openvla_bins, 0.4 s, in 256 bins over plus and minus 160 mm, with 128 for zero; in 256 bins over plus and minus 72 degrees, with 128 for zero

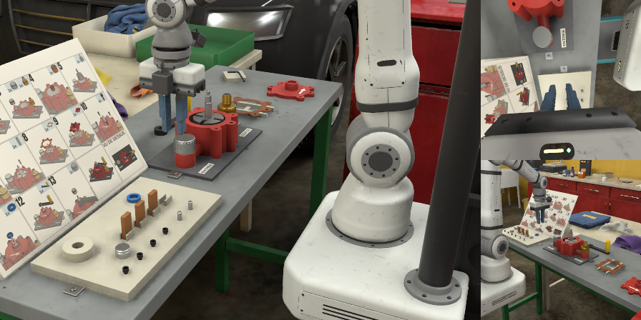R -124 -64 1114, -2 89 45, 92 19 -35, 20. Camera 558, 1 -90 -44

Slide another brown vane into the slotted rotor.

109 183 82 128 128 128 46
